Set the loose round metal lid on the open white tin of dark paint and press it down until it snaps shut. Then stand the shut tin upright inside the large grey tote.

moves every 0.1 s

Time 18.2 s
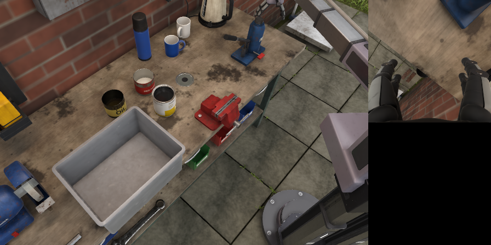C556 R629750599500600500400500498126t518426647i518574647m482574647r482426647e636688575

hold
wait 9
R500497500
R500490500e500490500
R500482500e500483500
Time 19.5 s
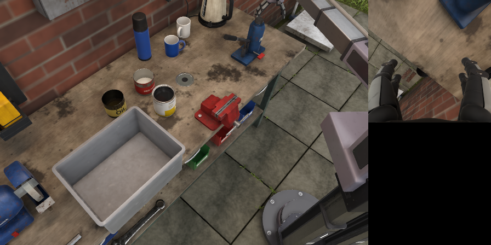C556 R629747599500600500400500498126t518426647i518574647m482574647r482426647e636687575

R500477500e500479500
R500477500e500477500
R500483500e500483500
R500492500e500492500
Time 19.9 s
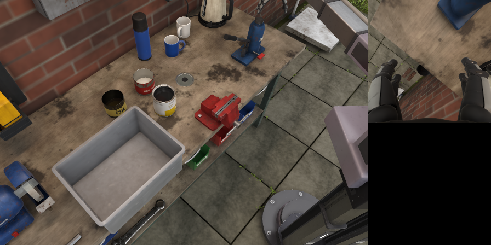C556 R629739599500600500400500498126t518426647i518574647m482574647r482426647e636678575

R500498500
hold
hold
hold
R489500498500496500500t500504500i500496500m500496500r500504500
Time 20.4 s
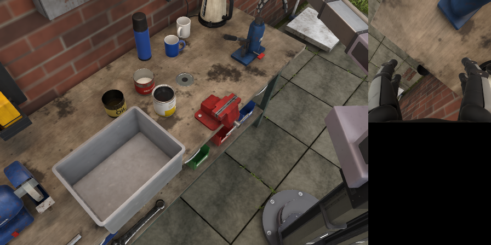C556 R629739599500600500400500498126t518426647i518574647m482574647r482426647e636677575

R476500496500492500500t500510500i500490500m500490500r500510500
R462500493500487500500t500512500i500489500m500489500r500511500
R453500490500484500500t500506501i500498501m500498501r500502501
R449500487500483500500t500509502i500485503m500485503r500515503
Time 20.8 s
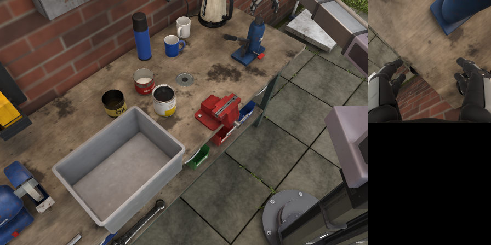C556 R614739596500600500402500480110t518438647i518564647m482564647r482436647e623677573

R448500485500483500500t500498499i500497499m500497499r500503499
R450500483500484500500t500499498i500500498m500500498r500500498
R450500481500484500500t500499499i500504498m500504498r500496498
R452500479500484501500t500510501i500487501m500487501r500513501
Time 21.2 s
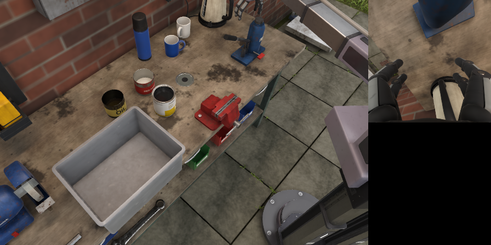C556 R591739589501600500410501456106t518438647i518560647m482560647r482439647e602677566

R454500476500485501500t500502500i500499500m500499500r500501500
R453500473500486500500i500502499m500502499r500498499
R454500472500487500500t500496499
R457500471500488500500
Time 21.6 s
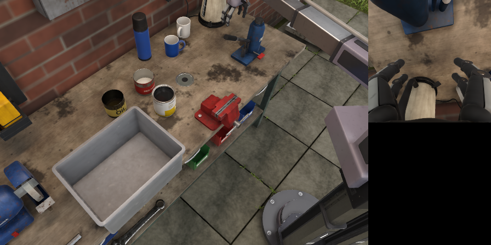C556 R571739577500600500421501438101t518441647i518558647m482558647r482442647e584677556

R458500469499488500500
R459499466499488500500i500501500m500501500
R459500464500489501500
R462500464500491501500
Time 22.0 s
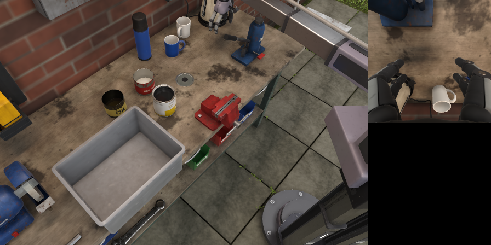C556 R553739563500600500434500425103t518440646i518560646m482560646r482440646e568677543

R463500463500492500500
R464500462500492500500
R465500460500493500500
R467500459499494501500
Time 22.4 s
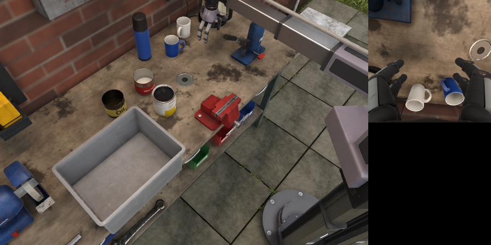C556 R537739546500600501443501418104t518440646i518560646m482560646r482440646e555677528

R467500458499494501500
R468500458500495500500
R469500457500496500500
R470500456500497500500
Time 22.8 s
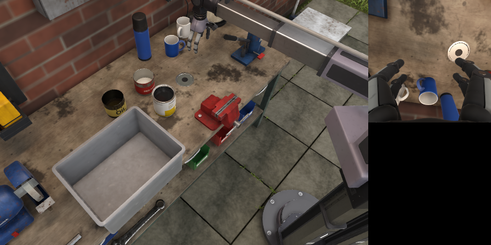C556 R523739527500600500449500414104t518440646i518560646m482560646r482440646e542677511

R471500457500498500500
R475500461
R480500467
R485500476499499501500
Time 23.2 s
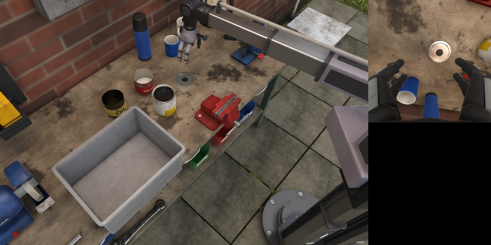C556 R512739510500600501451501413104t518440646i518560646m482560646r482440646e533677496

R490500484
R495500491
R498500495500500500500
hold
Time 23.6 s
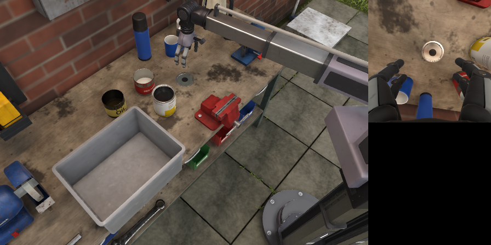C556 R510739505500600500452500412104t518440646i518560646m482560646r482440646e531677491

hold
hold
R497500496
R494500493
R494500493
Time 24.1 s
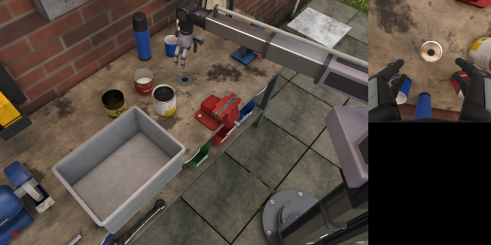C556 R508739504500600500452500412104t518440646i518560646m482560646r482440646e529677490

R496500495
hold
hold
hold
R500501500
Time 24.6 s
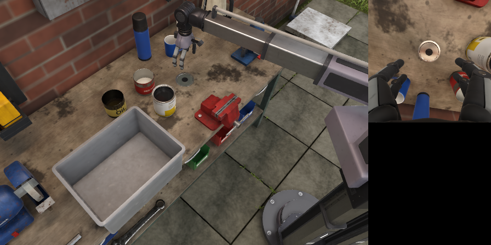C556 R507739502500600500452500412104t518440646i518560646m482560646r482440646e529677489

R500506500e499506500
R500513500e500513500
R500520500e500519500
R500525500e500522500
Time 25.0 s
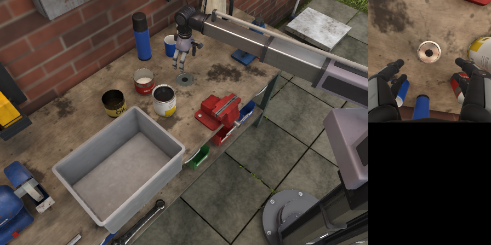C556 R507744502500600500452500412104t518440646i518560646m482560646r482440646e529682489

R500529500e499522500
R500529500e499522500
R500529500e499521500
R500528500e499521500
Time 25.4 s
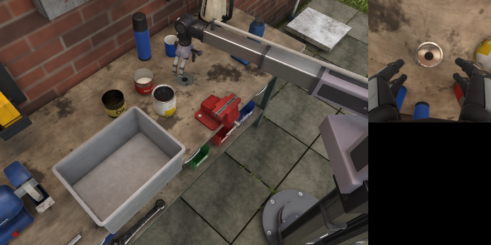C556 R507754502500600500452500412104t518440646i518560646m482560646r482440646e529692489

R500529500e499522500
R500529500e499522500
R500528500e500522500
R500529500e500522501
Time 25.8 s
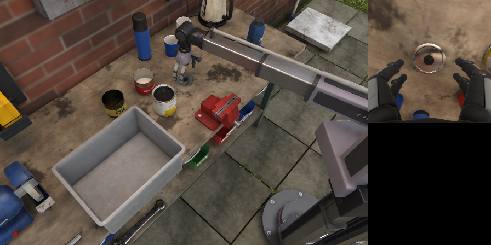C556 R507764502500600500452500412104t518440646i518560646m482560646r482440646e529702489

R500528500e499522501
R500526500e499522500
R500521500e499521500
R500513500e499513500
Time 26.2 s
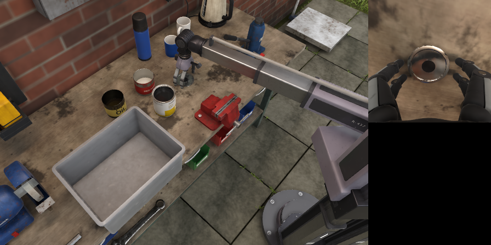C556 R507774502500600500452500412104t518440646i518560646m482560646r482440646e529712489

hold
hold
hold
hold
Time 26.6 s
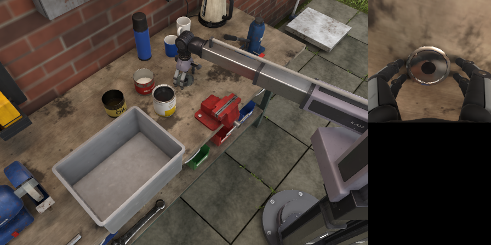C556 R507775502500600500452500412104t518440646i518560646m482560646r482440646e529713489

hold
hold
hold
R500501500
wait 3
Rt500505500i500495500m500495500r500506500
Rt500511500i500489500m500489500r500511500
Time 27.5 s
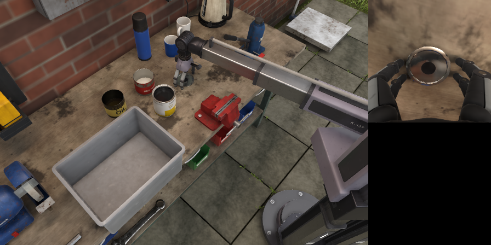C556 R507775502500600500452500412103t518441646i518560646m482560646r482440646e529713489

Rt500512500i500487500m500487500r500514500
Ri500487500m500487500r500514499
Rt500495501i500492499m500498501r500509498
Rt500498501i500494501m500493501r500505501
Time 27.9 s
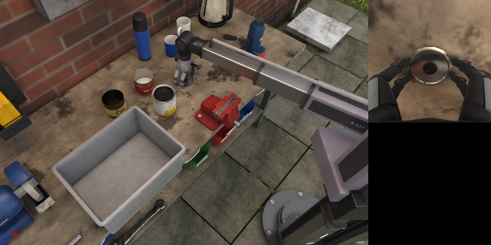C556 R507775502500600500452500412087t518448647i518551646m482553646r482451645e529713489

Rt500502501i500491501m500490501r500508502
Ri500491501m500489500r500509502
Rt500510500i500485500m500484500r500515501
Rt500508499i500487500m500487500r500513500
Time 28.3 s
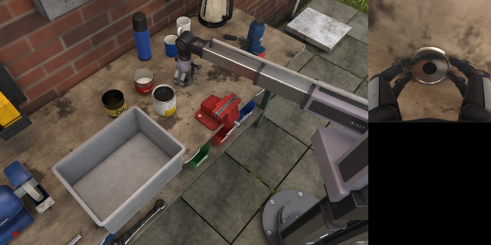C556 R507775502499600500452500412084t518448647i518548646m482549646r482452646e529713488

hold
Rt500506500i500487500m500487500r500514500
Rt500507500i500486500m500485500r500516500
R500501501t500507500i500484500m500483500r500517500
R500496501t500508501i500483500m500482500r500519500e499495501
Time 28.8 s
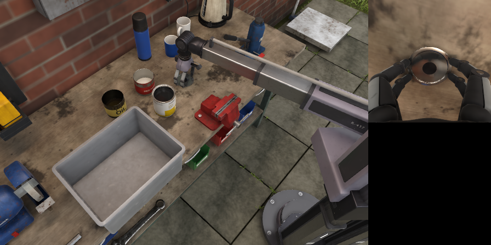C556 R507774502499600500452500412078t519453646i518547646m482548646r482451646e529713489

R500490502e499488501
R500481501t500506500i500485499m500485499e499482501
R500474499i500486499e499478500
R500470500e499477500
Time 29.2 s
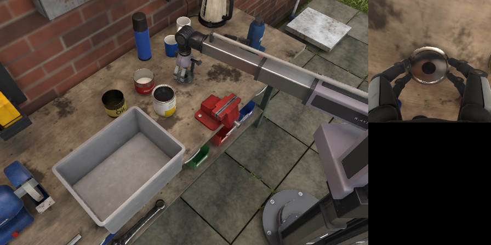C556 R507766502500600500452500412077t519452647i518546647m482547647r482450647e529706489

R500471500t500507500e500478500
R500470500e500478500
R500472500e499478500
R500472500e499478500
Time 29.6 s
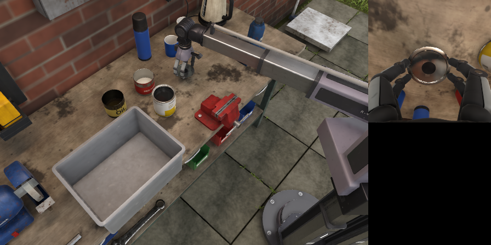C556 R507756502500600500452500412077t519452647i518546647m482547647r482450647e529696489

R500472500e500478500
R500472500e499479500
R500472500e499478500
R500472500e500478500
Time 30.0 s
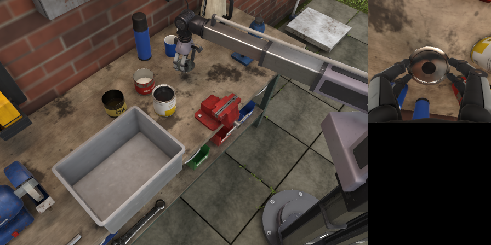C556 R507747502500600500452500412077t519452647i518546647m482547647r482450647e529686489

R500475500e500478500
R500481500e499481500
R500490500e500490500
R500498500
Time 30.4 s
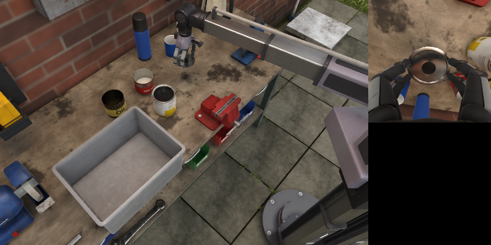C556 R507740502500600500452500412077t519452647i518546647m482547647r482450647e529678489

hold
hold
hold
R496500492
R491500483
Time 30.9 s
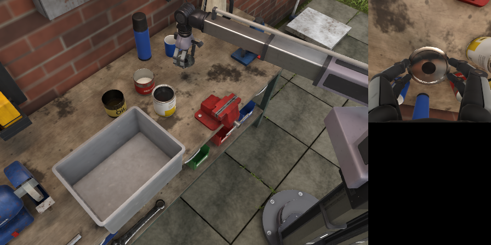C556 R507740501500600500452500412077t519452647i518546647m482547647r482450647e528679488

R485500472
R481500464
R480500461
R480500462
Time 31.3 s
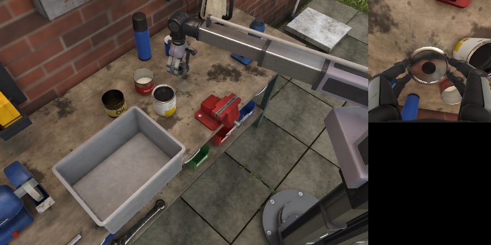C556 R499740487500600500452500412077t519452647i518546647m482547647r482450647e522679475

R480500461
R480500461
R480500460
R480500462
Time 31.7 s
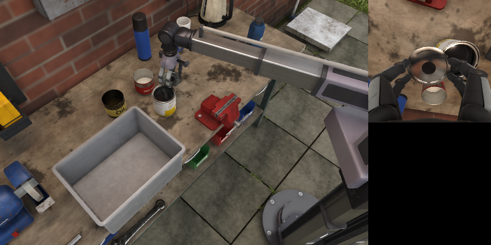C556 R491740470500600500452500412077t519452647i518546647m482547647r482450647e514679460

R482500466
R485500471
R490500480
R493500487
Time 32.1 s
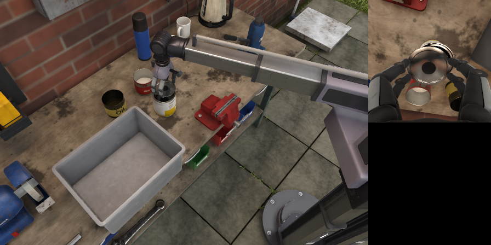C556 R484740457500600500452500412077t519452647i518546647m482547647r482450647e508679449

R496500493
R498500496
hold
hold
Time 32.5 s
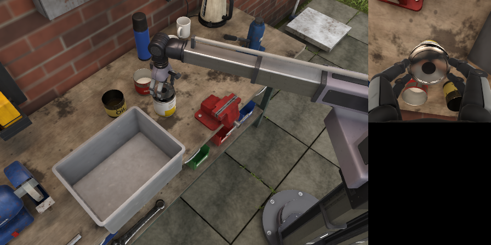C556 R483740455500600500452500412077t519452647i518546647m482547647r482450647e507679447

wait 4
R500500501
hold
hold
hold
R500503500
R500509500e499509500
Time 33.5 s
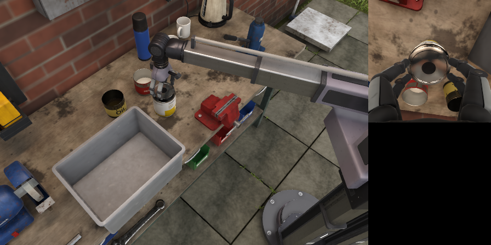C556 R483741455500600500452500412077t519452647i518546647m482547647r482450647e507679447

R500515500e499515500
R500516500e499516500
R500510500e499510500
R500500500
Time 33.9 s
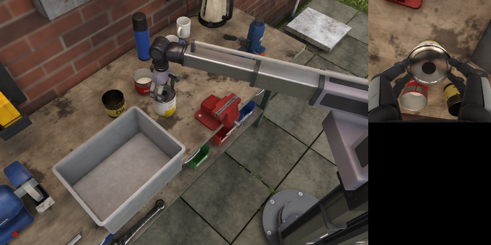C556 R483745455500600500452500412077t519453647i518546647m482547647r482451647e507683447

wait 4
Rt499505500i500487499m500486499r500518499
Rt499502500i500490500m500489500r500515500
Rt500501500i500492500m500491500r500513500
Rt499500500i500494500m500493500r500511500
Rt500499500i500495500m500494500r500510500
Rm500495500r500509500
Rt500498500i500496500
Ri500497500m500496500r500508500
R500497500e500497501
R500492500m500497500e500492501
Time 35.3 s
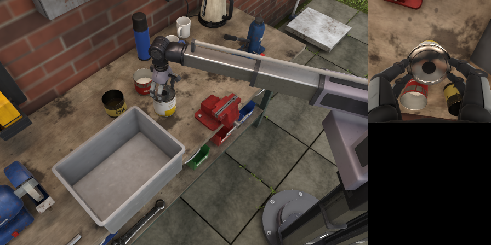C556 R483744455500600500452500412078t519451647i518545647m482546647r482454647e507683447

R500489500e500489501
R500492500t500502500i500496500m500496500r500504500e500492500
Rt500504500i500501500m500499500r500499500
Rt500503500i500498500m500497500r500501500
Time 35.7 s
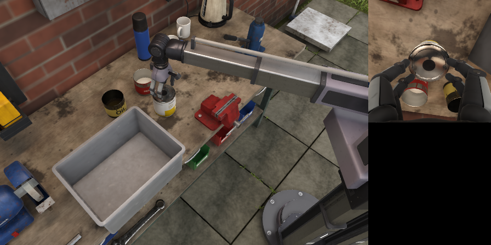C556 R483741455500600500452500412073t519453647i518543647m482543647r482458647e507680447

hold
Rt500501500
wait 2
R501500500502500503500
R501499500504500507500t500496501i500504501m500504501r500496501
R502498499506500512500t500487501i500516501m500516501r500484501
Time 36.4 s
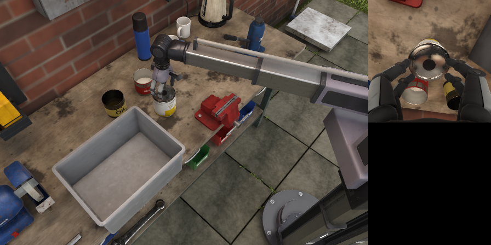C556 R483741456495600503452500412072t519453647i518542647m482542647r482458647e510680446

R502495499508500515500t500481500i500525500m500525500r500475500
R503493498509500516500t500484499i500522499m500522499r500478499
R503490498509500516500t500488499
R503488499509500516500
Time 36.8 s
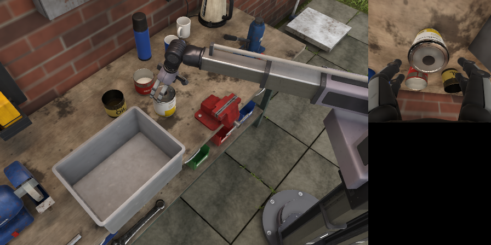C556 R484738455472595515452500412118t519433647i518567647m482567647r482433647e524680438

R502485500510500516500t500497499
R502482500510500517500
R502480499509500517500t500501500
R502478499509500516500t500501500
